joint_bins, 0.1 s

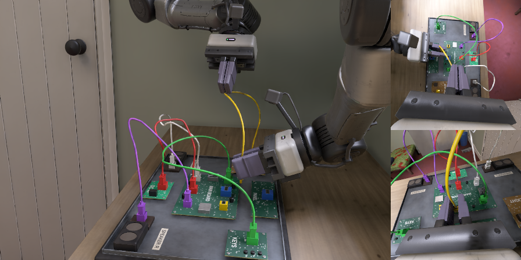R joints -25 19 -31 86 73 -78 57, 24 -70 95, -53 75 -39, 81 58 0, 13. L joints 25 30 -96 120 -121 66 -65, 66 16 230, -58 -33 -75, -50 87 0, 1. Torso joints 614. Base. Camera -476 -478 344, 66 70 -27, 73 -68 1

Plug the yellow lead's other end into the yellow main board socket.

125 129 127 127 128 130 123 0 123 129 125 126 122 124 128 0 128 128 128 128
